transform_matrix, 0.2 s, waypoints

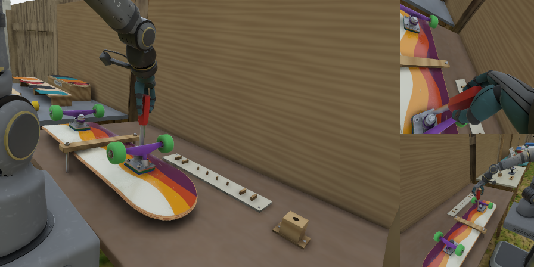R 407 155 237, -1 -1 -100, 82 58 -1, 38, tips 13 14 104, 18 65 105, 3 65 105. Base. Camera 33 -398 377, 72 64 -28, 68 -72 14
matrix: -0.576 0.817 -0.006 0.407 0.817 0.576 -0.009 0.155 -0.004 -0.010 -1.000 0.237; gripper: 0.038; thumb: 0.013 0.014 0.104; index: 0.018 0.065 0.105; middle: 0.003 0.065 0.105
base: 0.000 0.000 0.000

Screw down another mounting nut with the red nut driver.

matrix: -0.906 0.423 -0.005 0.408 0.423 0.906 -0.005 0.156 0.002 -0.007 -1.000 0.238; index: 0.018 0.064 0.105
